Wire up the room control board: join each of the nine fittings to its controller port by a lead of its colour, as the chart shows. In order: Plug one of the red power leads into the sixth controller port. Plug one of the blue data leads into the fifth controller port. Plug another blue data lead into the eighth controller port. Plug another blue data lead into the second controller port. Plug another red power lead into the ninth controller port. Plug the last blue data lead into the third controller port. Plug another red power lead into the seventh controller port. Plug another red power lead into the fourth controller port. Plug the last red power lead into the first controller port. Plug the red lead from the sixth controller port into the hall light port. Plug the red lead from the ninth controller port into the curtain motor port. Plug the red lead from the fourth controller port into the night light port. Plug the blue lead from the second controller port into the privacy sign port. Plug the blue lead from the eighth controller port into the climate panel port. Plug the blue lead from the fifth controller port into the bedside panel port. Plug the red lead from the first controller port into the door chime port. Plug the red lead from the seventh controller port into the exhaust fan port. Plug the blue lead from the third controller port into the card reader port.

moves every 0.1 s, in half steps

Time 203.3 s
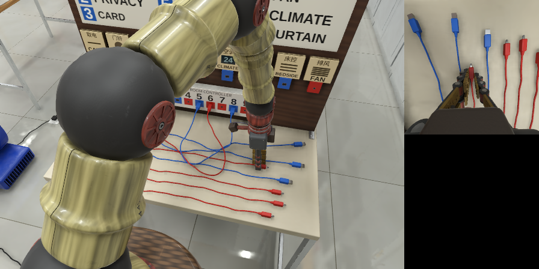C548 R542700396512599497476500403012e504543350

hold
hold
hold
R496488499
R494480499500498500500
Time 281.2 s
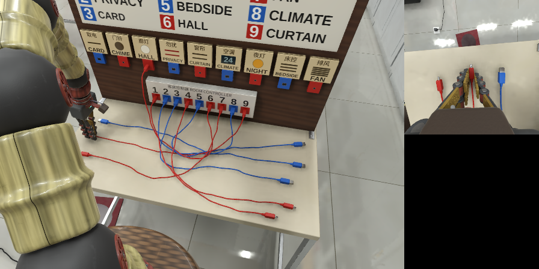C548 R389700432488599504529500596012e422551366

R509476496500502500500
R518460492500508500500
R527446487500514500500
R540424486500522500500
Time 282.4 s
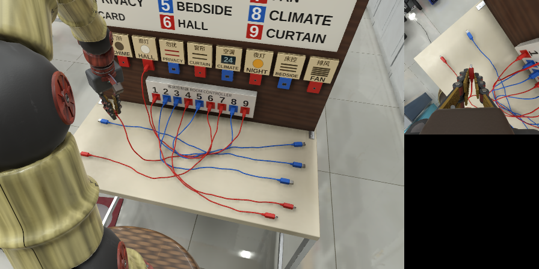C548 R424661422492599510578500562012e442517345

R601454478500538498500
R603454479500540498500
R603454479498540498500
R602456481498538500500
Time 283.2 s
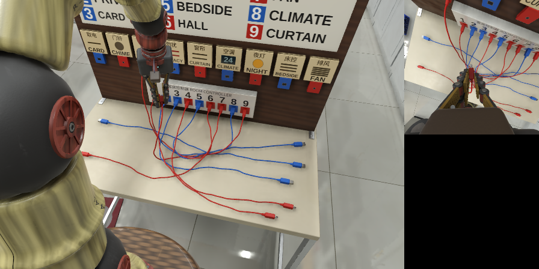C548 R465646420498599512599501511012e460507334

R588494557500538498500
R584498565500538498500
R580500566502536498500
R569500568502530498500
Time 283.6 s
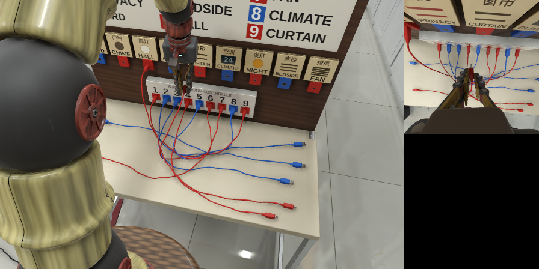C548 R482647434501599512599501484012e467513343

R556502563502522498500
R539504555502514498500
R525504546
R512502531
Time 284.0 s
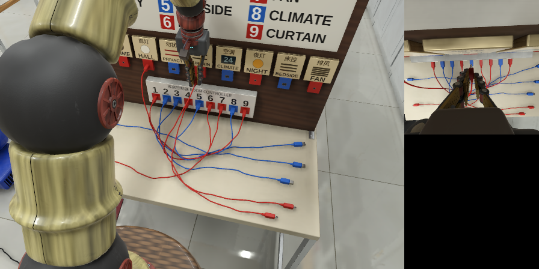C548 R489648445503599512597500476012e471520351

R506500520
hold
R502496500
hold
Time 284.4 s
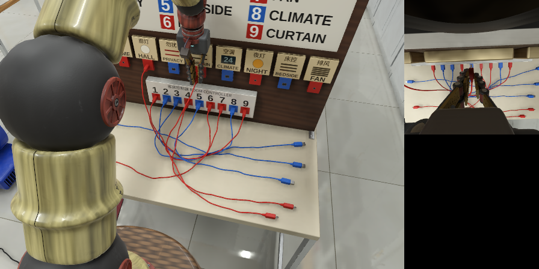C548 R490648448503599512597500476012e471521353

hold
hold
hold
R502496502500502500500
R503496507
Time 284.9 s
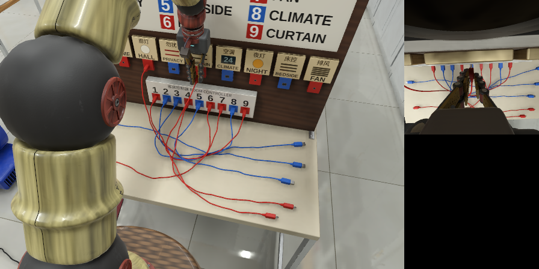C548 R490648448503599512597500475012e471521353

R504498509
R504498509
R505496507
R505494507
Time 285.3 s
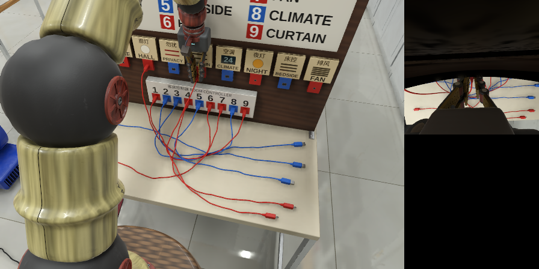C548 R490648451503599512597500475012e472523355

R505496507
R504496509
R506496511502500498500
R505494513504500499500
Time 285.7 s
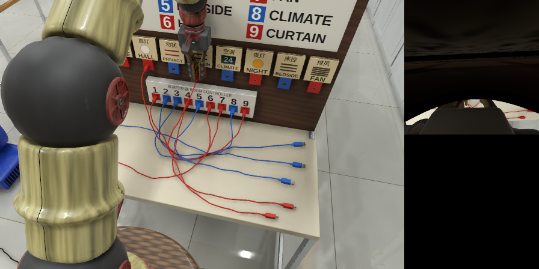C548 R490648452503599512597500475012e472524356

R506494518
R508492520506500499500
R508492522
hold
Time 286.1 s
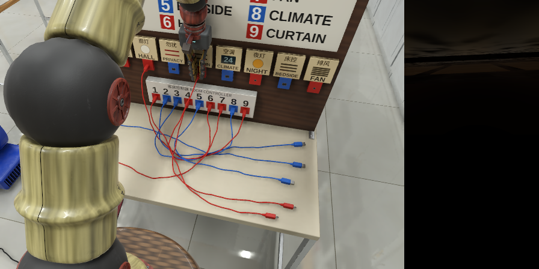C548 R491648453503599512597500475012e472526357

hold
R506492509504500499500
R505494505
R502496500502500500500
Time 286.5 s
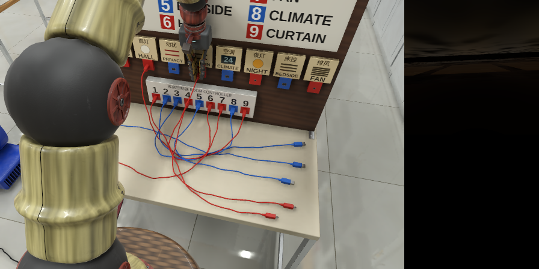C548 R491648453503599512597500476012e472526357

R501498496500500500500
R501500494498500500500
hold
hold
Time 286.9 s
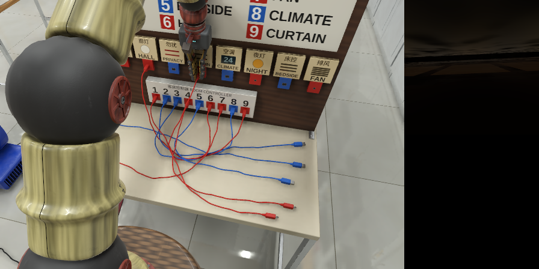C548 R491648453503599511597500476012e472525357

R501496496500500500500
hold
hold
hold
R501496496500500500510
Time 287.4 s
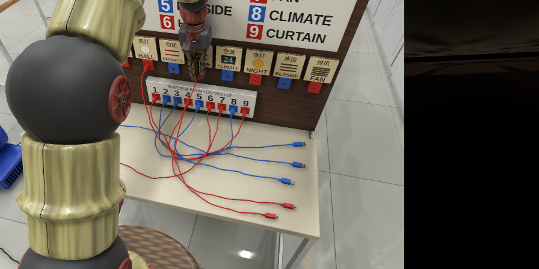C548 R491648453503599511597500476012e472525357

R501496496500500500508
hold
hold
hold
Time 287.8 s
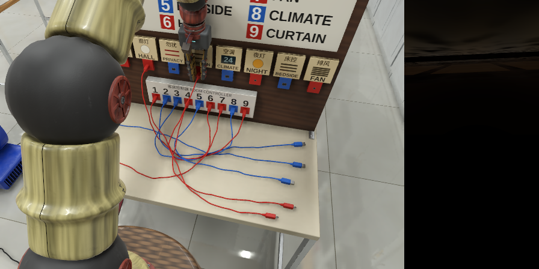C548 R491648453503599511597500476022e472525357

hold
hold
R501492494
R502488490
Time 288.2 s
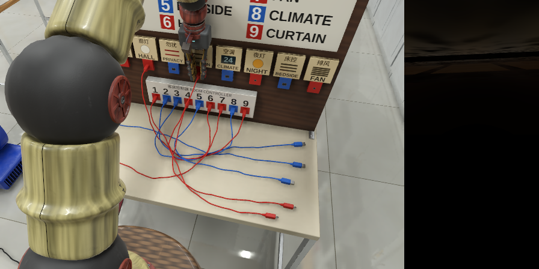C548 R491648453503599511597500476020e472525356

R505478478500504502500
R507468465500510502500
R514464446500518500500
R519468428500524500500
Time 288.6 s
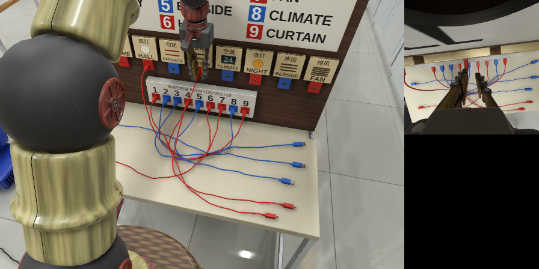C548 R493642444504599511594500466020e472519350

R530484416498530500500
R541500411498536500500
R550518410498538500500
R555530412500538500500
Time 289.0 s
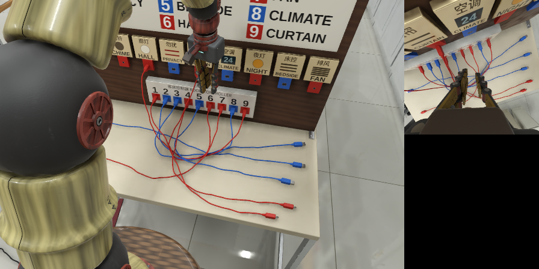C548 R501644426507599510582500443020e474511340

R557536412500536500500
R555536412498536500500
R555536413498538500500
R555536413500538500500
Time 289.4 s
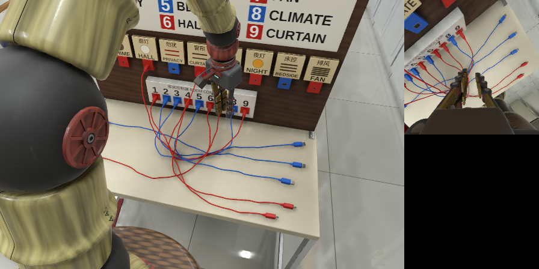C548 R512651410508599508567500425020e479510334

R555538412500538500500
R557536414498538498500
R555538413498536498500
R555538413498536498500
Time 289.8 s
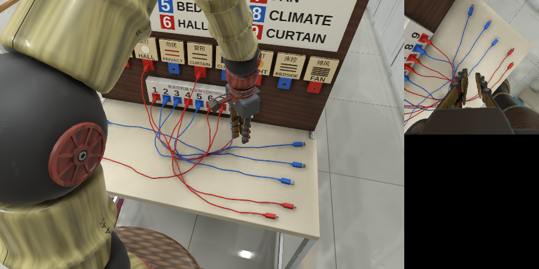C548 R525661390510599505541501409020e485511329

R555538412498538500500
R557534414500538498500
R555536413500538498500
R555538415498536498500
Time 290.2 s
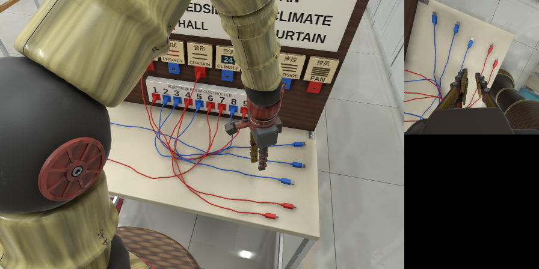C548 R537669372511599502514501401020e493513325

R557542422498536498500
R563544434498538498500
R564552448498534498500
R561560464498530498500
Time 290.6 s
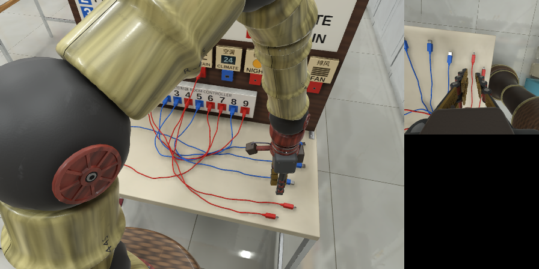C548 R551680359511599499488500401020e504520323

R548560477498524498500
R533556489500516498500
R517542495500508498500
R505530497
